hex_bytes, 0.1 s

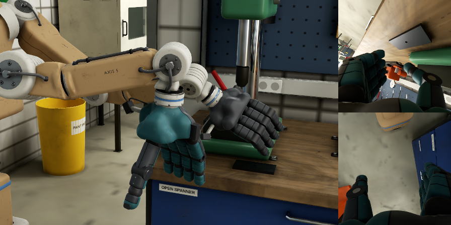R -11 399 883, -8 100 4, 58 1 81, 156, tips 0 -96 181, 43 93 184, 14 93 184, -14 93 184, -43 93 184. L 273 403 1214, 77 63 7, -35 33 88, 52, tips 0 40 180, 43 -37 183, 14 -37 183, -14 -37 183, -43 -37 183. Camera 501, 0 26 96, 100 -2 0

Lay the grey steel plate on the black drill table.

8008008008008008000008008008008008008008008008008008008008008008008008008007F781D7FFA9F800800800800800800800800800800800800800800800
